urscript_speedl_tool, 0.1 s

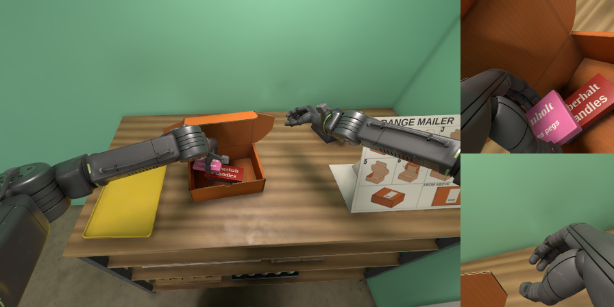R 190 446 524, -77 58 27, 34 0 94, 24, tips 13 21 105, 18 58 105, 4 57 105, -10 58 102, -23 60 92. L -59 515 408, 0 100 -1, -19 -1 -98, 50, tips 12 -3 105, 18 -66 105, 3 -67 105, -11 -67 102, -23 -62 92. Base. Head -3 49. Camera 630, 0 76 65, 100 0 0

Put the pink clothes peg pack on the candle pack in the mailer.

speedl(in_tool([0.000, 0.000, 0.000, 0.00, 0.00, 0.00]), a=5) # right
rq_move(181) # right
set_thumb([0.000, 0.000, 0.000]) # right
set_index([0.000, 0.000, 0.000]) # right
set_middle([0.000, 0.000, 0.000]) # right
set_ring([0.000, 0.000, 0.000]) # right
set_little([0.000, 0.000, 0.000]) # right
speedl(in_tool([0.090, -0.056, 0.019, 0.00, 0.00, 0.00]), a=5) # left
rq_move(143) # left
set_thumb([0.000, 0.000, 0.000]) # left
set_index([0.000, 0.000, 0.000]) # left
set_middle([0.000, 0.000, 0.000]) # left
set_ring([0.000, 0.000, 0.000]) # left
set_little([0.000, 0.000, 0.000]) # left
set_base([0.000, 0.000, 0.00])
set_head([0.00, 0.00])
